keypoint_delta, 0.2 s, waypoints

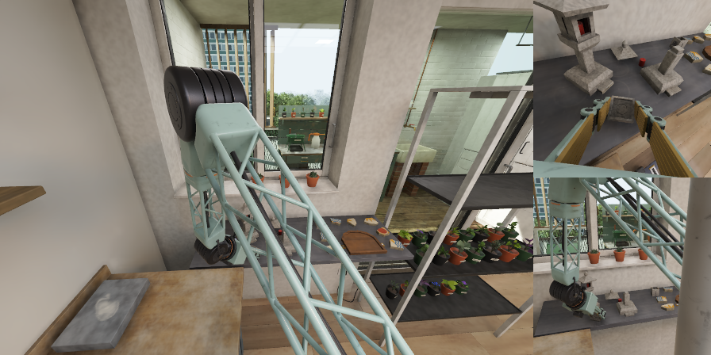R -73 718 656, 35 72 61, 87 0 -50, 57. Camera 751, 0 43 90, 100 0 0

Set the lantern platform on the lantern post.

R500500500510500494490500506
